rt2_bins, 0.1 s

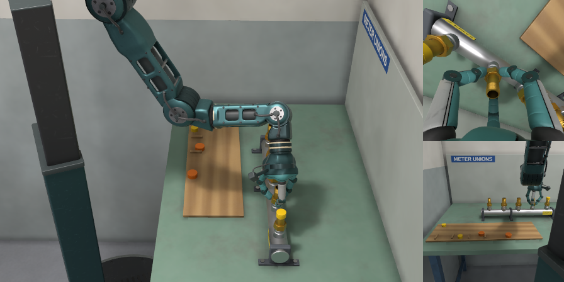R 421 -306 926, 0 0 -100, 30 95 1, 26, tips 0 -23 151, 18 10 152, -18 11 151. Base. Camera -158 -1288 1960, 29 75 -60, 93 -36 0

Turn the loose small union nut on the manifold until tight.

0 128 128 128 128 128 139 235 128 125 129 132 130 130 125 130 130 128 128 128
